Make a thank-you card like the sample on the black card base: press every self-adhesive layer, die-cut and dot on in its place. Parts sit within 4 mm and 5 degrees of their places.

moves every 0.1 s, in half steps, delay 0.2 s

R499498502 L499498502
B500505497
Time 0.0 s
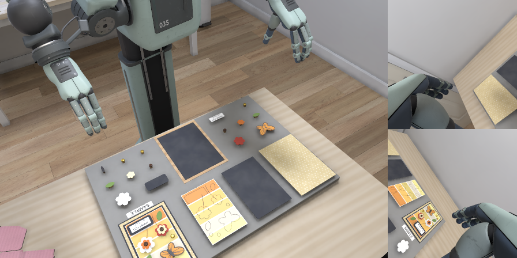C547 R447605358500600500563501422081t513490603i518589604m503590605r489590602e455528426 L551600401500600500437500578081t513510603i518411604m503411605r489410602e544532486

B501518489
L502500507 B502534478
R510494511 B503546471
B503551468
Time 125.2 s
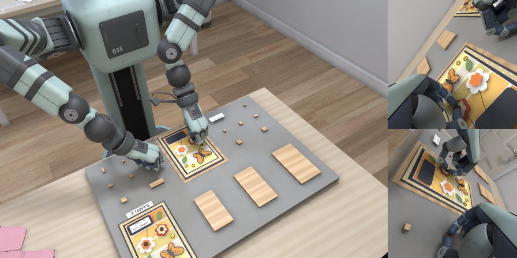C547 R466674374499600501600501503000t515529590i516547593m505536562r492534555e390579385 L497673396500600500447500585001t514472591i516455592m506463558r492465551e513575451

Rm501500498 L497504505i500499500
Rt500503499i500498499m501500497r500500497 L496504507t500502500i500499500
Li499498500
Rm500500498 Lt500502500i499498500
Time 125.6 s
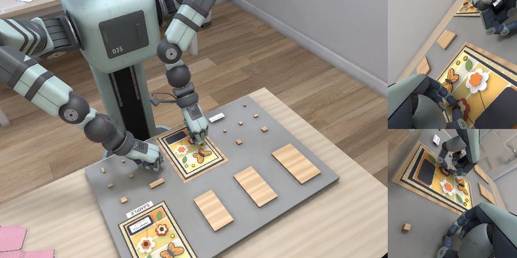C547 R466674374499600501600501503000t515528590i516546591m506536560r492534553e390579385 L497673396500600500448500585002t514473590i516453591m506463558r492465551e513575451

R499496502r500501499 L498500506i499498501
R501490502m500501498r500501499 L498498506
R505474505 L499494504
R513462512 L501490504
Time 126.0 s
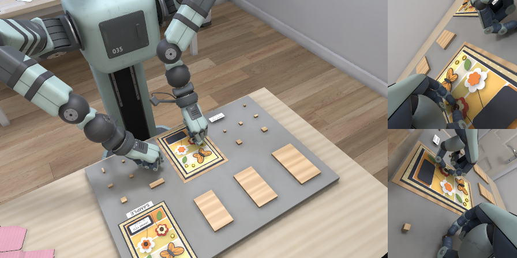C547 R466673374499600501600501503000t515528590i516546592m506536558r492534552e389578385 L497673397500600501448500585005t514475590i515451591m506463558r492465551e513575451

R535468526 L504478507t500499500
R558484540 L510468515t501498500i500498500m500500502r500500502
R575498551 L525474531m500500503r500501503
R581502553e571508505 L539488548t501500500i500497499m500500503
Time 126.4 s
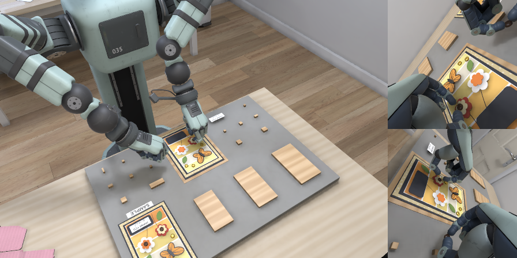C547 R473667379499600501600501503001t515528590i516546592m506537557r492535551e394575387 L497669398500600501448500585005t514474590i515450592m506464558r492465552e513572454

R567502545 L552498561t500504500i499495499m500500503r500501502
R543502532 L558504571t499506500i499493500
R521500516 L557504573r500500501e566506563
L550504567
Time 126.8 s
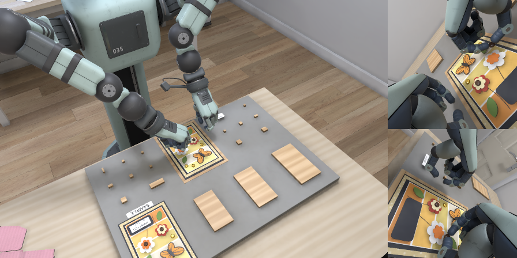C547 R486668388499600501600501503001t515528590i516546592m506537557r492535551e406575389 L508668410500600500448500585010t515476590i514445591m506464562r492467555e523569464

L538504550t500501500
L524502533
L512500516
R498498501
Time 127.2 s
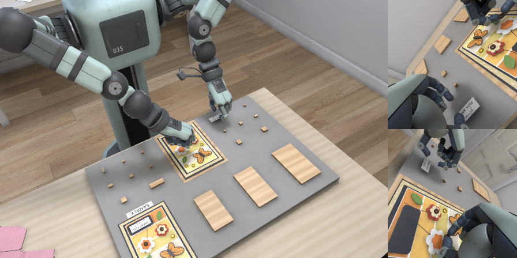C547 R487668388499600501600501503001t515528590i516546592m506537557r492535551e407576389 L516669421500600500448499585014t514479590i514442592m506464562r492466555e533571475

hold
hold
hold
hold
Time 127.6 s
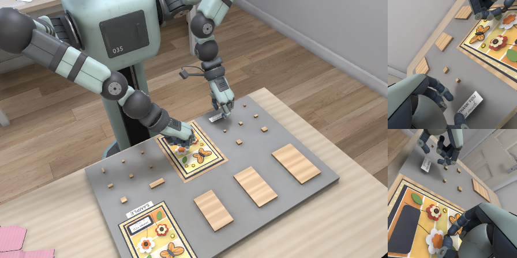C547 R487668388499600501600501503001t515528590i516546592m506537557r492535551e407575389 L517669421500600501448499585014t514479590i514442592m506464562r492466555e533571476

hold
L498498501
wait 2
R498510501 L498508501
R498520501 L498518501
R500524500 L498522501
R500520500 L498518501t500498500i500502500
R498512501 L499512502t501495500i501505500
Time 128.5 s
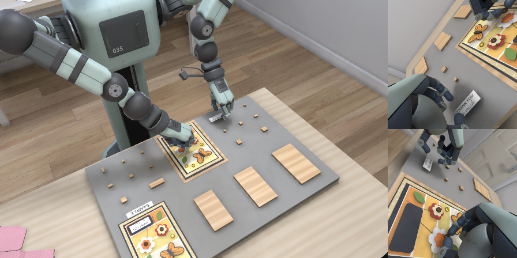C547 R487671388499600501600501503001t515528590i516546592m506537557r492535551e408577388 L516672421500600501448499585014t514479590i514442592m506464562r492466555e534573474

R498506501 L499506502i501505500
R498504501 Lt500497500i500505500
R499504502 Lt499503500i500505500
Li501505500
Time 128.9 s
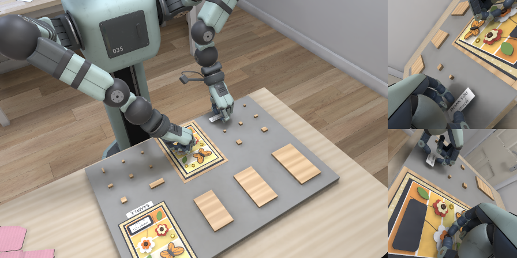C547 R487674388499600501600501503001t515528590i516546592m506537557r492535551e409579387 L516674421500600501448499585008t515476590i515446592m506464562r492466555e534574473

R498504501t500502500 Lt500503500
Rt500501500i500499500 Lt500498499i500502498m500500499r500500499
R496504501t500499500i500501500 Lm500500498r500500498
Lm500500497
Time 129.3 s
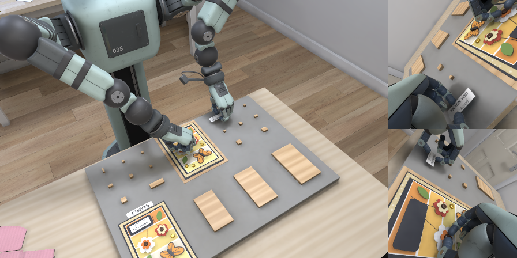C547 R487674388499600501600501503001t515528590i516546591m506537557r492535551e409579387 L517674421500600501448499585009t514478590i515450592m506464562r492466555e534574473

R494502500i500502500 Lt500498500i500502500r500500498
Rt500498500 L498500501m500500498r500500498
Lm500500498
R498500501t500499500i499501501 L498498501r500499498
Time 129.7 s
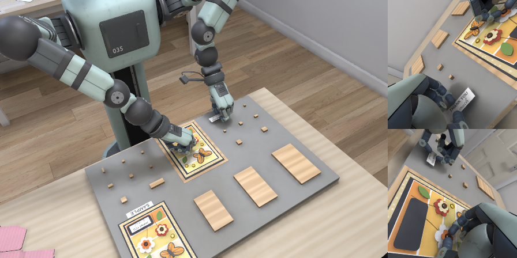C547 R487674388499600501600501503002t515527590i516547591m506537557r492535551e409579387 L517674421500600501448499585006t514475590i515450591m506464559r492466553e534574473

R498498501t500501500i499501501 L498492501
R498494501 L496480501
R498488501501500498500 L490468497t501498499i501504498
R496482501501496496500i500501500 L476470487
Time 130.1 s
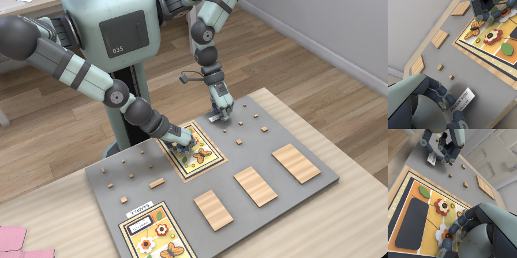C547 R487674388499600501600501503004t515527590i515548591m506537557r492535551e408578387 L516673421500600501448499585006t514475591i515450592m506464558r492465551e533573474

R491476502502488492500i500502500m500500502r500500502 L459478477
R476476498504480486500m500499504r500499503 L441490464
R460478495505476483500r500499503 L429498454e438498432
R448488494505472481500t500501501m499500503 L420504452e432506428
